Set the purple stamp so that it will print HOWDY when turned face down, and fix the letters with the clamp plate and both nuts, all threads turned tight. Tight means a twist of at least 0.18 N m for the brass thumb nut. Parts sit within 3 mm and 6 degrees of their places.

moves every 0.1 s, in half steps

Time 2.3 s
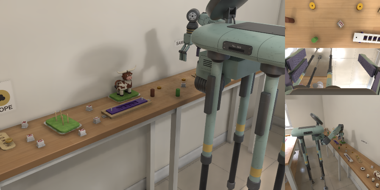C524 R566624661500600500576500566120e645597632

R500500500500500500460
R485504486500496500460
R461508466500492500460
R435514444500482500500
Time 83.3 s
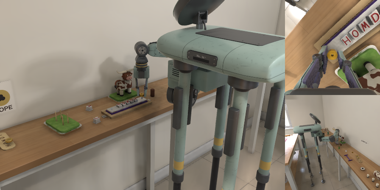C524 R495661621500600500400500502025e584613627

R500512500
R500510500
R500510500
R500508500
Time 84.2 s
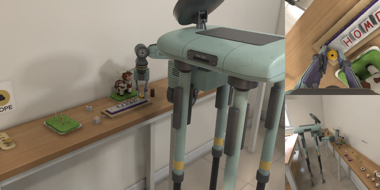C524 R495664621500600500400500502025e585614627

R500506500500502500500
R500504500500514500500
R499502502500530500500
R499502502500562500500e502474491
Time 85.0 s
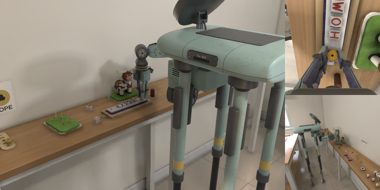C524 R495665621500600500435500576025e586605624

R500502500498608499500
R500502500498610499500e499504502
R500502500500612500500
R500502500500608500500e500500500
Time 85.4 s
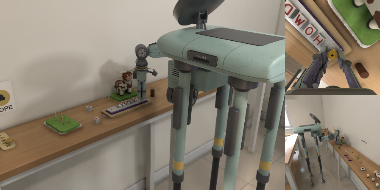C524 R495665621500600500510500599025e586603623

R500502500498608499500e500500500
R500502500498608499500e502504501
R500502500500608500500e501500498
R500502500500610500500e502504501
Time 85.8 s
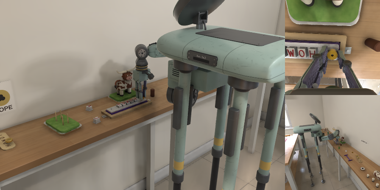C524 R495665621500600500579500561025e586603623

R500502500500608500500e503500500
R500502500500608500500e502504501
R500502500500608500500e501500498
R500502500500610500500e502504501
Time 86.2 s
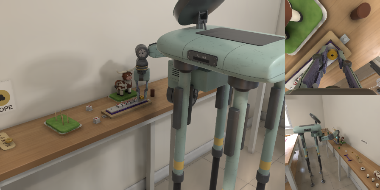C524 R496665621500600500599500486025e586603623

R500502500500610500500e500500500
R500502500500598500500
R498502499500584500500
R500502500500548500500
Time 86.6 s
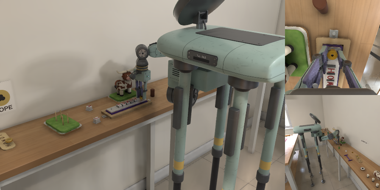C524 R496665621500600500565500424025e586601622

R500502500500518500500
hold
hold
R500502500500486500510
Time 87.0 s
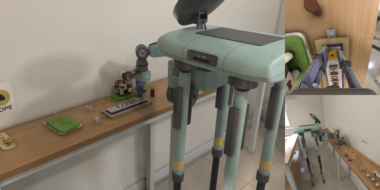C524 R496665621500600500559500419025e586600622

R500502500500468500508
R500502500500436500500e499526512
R499500502500406500500
R499500502500394500500
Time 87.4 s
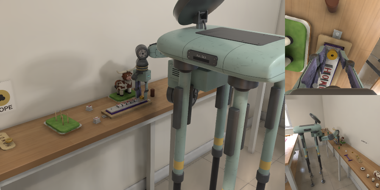C524 R496665621499600500588501453035e586606624

R500500500500394500500e495544516
R498500499500392500500
R498500499500390500500e492538514
R499500502500390500500
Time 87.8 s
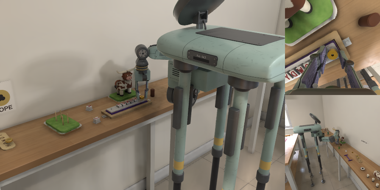C524 R495665621499600499596501529033e585615627

R500500500500388500500e493528510
R500500500500390500500e496502502
R500500500502392501500e497502500
R500500500502390501500e502490497
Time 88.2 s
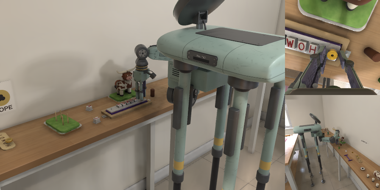C524 R495665621500600500544501590033e584619629

R500502500500390500500e500498500
R501500498500392500500e498510503
R500500500500390500500e499504502
R500500500502390501500e497502500
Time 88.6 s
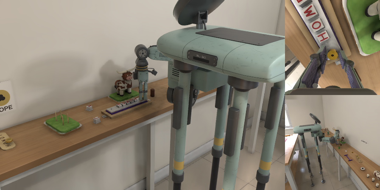C524 R495665621500600500464500593033e584619629

R500500500502394501500e502492497
R500500500500402500500e501494498
R500500500500420500489
R500500500500464500500
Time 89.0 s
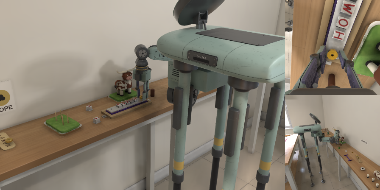C524 R495665621500600500412500548032e584619629

R500500500500512500500
R500500500500560500500e506472492
R500500500500592500500
R500500500500608500500e504454485
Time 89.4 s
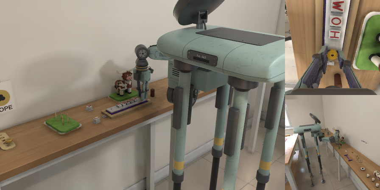C524 R496665621500600500435500576025e585615628

R500500500500610500495
R500500500500612500500e503452482
R500500500498614499500
R500500500498610499500
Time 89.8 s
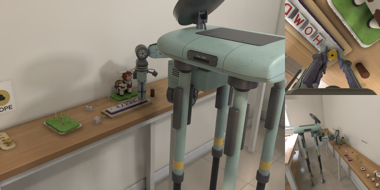C524 R496665621500600500512500599025e586606624

R500500500500610500500e499486494
R498500499500612500500e500492497
R500500500500612500500e499502502
R500500500500612500500e498498499
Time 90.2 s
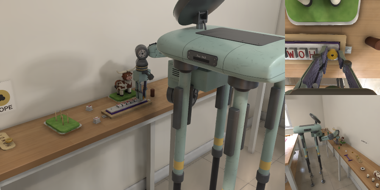C524 R496665621500600500581500558025e586603623

R500500500500610500500e497502500
R500500500500610500500e498496499
R500500500500612500500e499502502
R500500500500614500500e499510504
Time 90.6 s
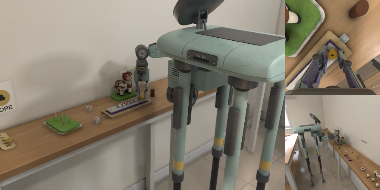C524 R496665621500600500598500479025e586603623

R500500500498610499500e498506503
R500500500498598499500
R500500500500584500500
R500500500500550500500
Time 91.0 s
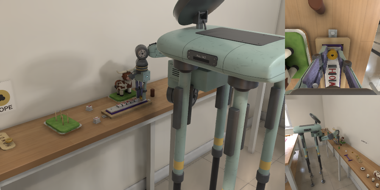C524 R496665621500600500560500420025e586601622

hold
hold
hold
R500500500500486500510
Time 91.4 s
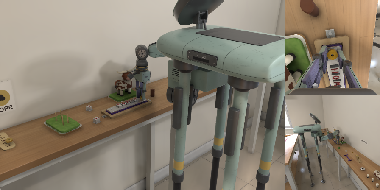C524 R496665621500600500554500416025e586600622

R500500500500468500508
R500500500500438500500
R499500502500410500500e498538516
R500500500500396500500
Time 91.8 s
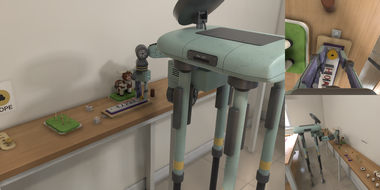C524 R495665621499600500584500446033e586606624

R500500500500392500500e495544516
R500500500500390500500
R500500500500392500500e492540514
R500500500500390500500
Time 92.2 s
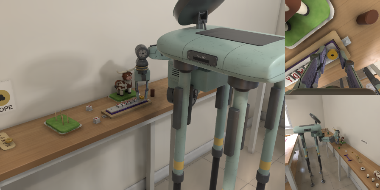C524 R496665621500600499597501523033e585616628

R500500500502388501500e491528508
R500502500500390500500e497498500
R500500500501392498500e496498502
R500500500500390500500e501492498
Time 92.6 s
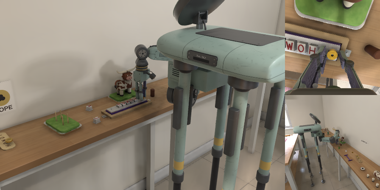C524 R496665621500600500550500587033e584619629

R500500500500388500500e500498500
R500500500500390500500e498508503
R498500499500388500500e502500501
R500500500500390500500e502504501
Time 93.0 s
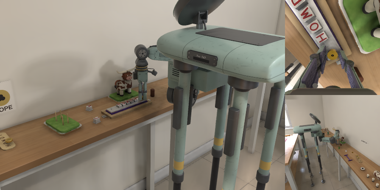C524 R495665621500600500471500596033e584619629

R500500500500392500500e504492498
R500500500499402502500e504498498
R500500500500422500489
R500500500500464500500
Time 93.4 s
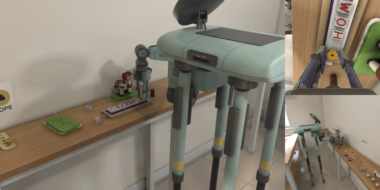C524 R495665621500600500416500554032e584620629

R500500500500512500500e502490497
R500500500500560500500
R500500500500592500495e508466489
R500500500500606500500
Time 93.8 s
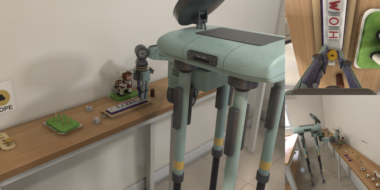C524 R495665621500600499440500580025e585616628

R500500500501608498500e506452485
R500500500501608498500
R500500500500610500500e503454482
R500500500500610500500
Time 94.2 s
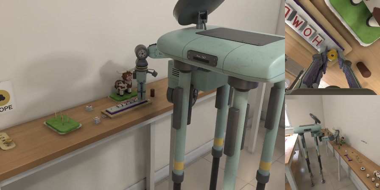C524 R495665621500600500516500599025e586606624

R500500500500610500500e499486494
R500500500500610500500
R500500500500608500500e500500500
R500500500500608500500
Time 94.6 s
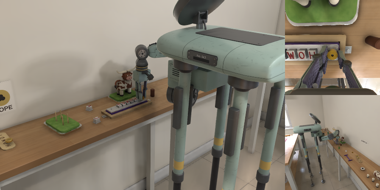C524 R496665621500600500582500557025e586603623

R500500500500610500500e498508503
R500500500500610500500
R500500500498610499500e498506503
R500500500498610499500e497498500
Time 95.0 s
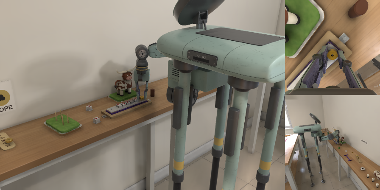C524 R496665621500600500598500478025e586603623

R497500500500608500500e498506503
R498500499500598500500
R500500500500582500500
R500500500500550500500
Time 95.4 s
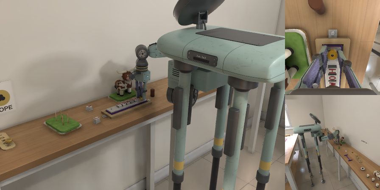C524 R496665621500600500560500420025e586601622

hold
hold
hold
R500500500500486500510
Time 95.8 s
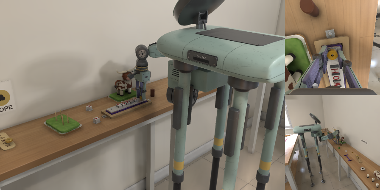C524 R496665621500600500554500416025e586600622

R500500500500468500508
R500500500500438500500
R499500502500408500500
R500500500500394500500
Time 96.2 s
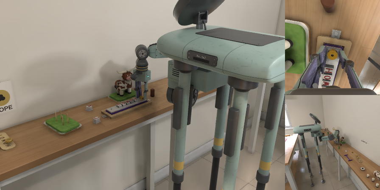C524 R496665621500600500584500446033e586607625

R500500500500392500500e495542516
R500500500500390500500
R500500500501392498500
R498502499500390500500e492542514
